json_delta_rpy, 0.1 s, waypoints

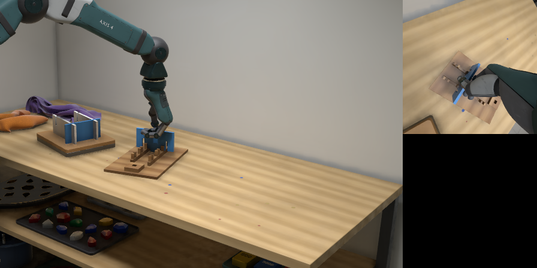R 619 -227 70, -8 60 -80, 10 -79 -60, 0, tips 51 61 110, 20 43 118, 5 45 116. Base. Camera -719 -1240 602, 81 50 -30, 54 -84 3

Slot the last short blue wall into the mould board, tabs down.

{"arm": {"position": {"x": 1.0, "y": 0.3, "z": -0.2}, "rotation": {"roll": -0.2, "pitch": -0.1, "yaw": 0.2}, "thumb": {"thumb_x": 0.0, "thumb_y": 0.1, "thumb_z": 0.0}, "index": {"index_x": 0.0, "index_y": 0.1, "index_z": 0.0}, "middle": {"middle_x": 0.0, "middle_y": -0.5, "middle_z": 0.0}}, "base": {"forward": 0.1, "left": 0.0, "turn_left": 0.0}}
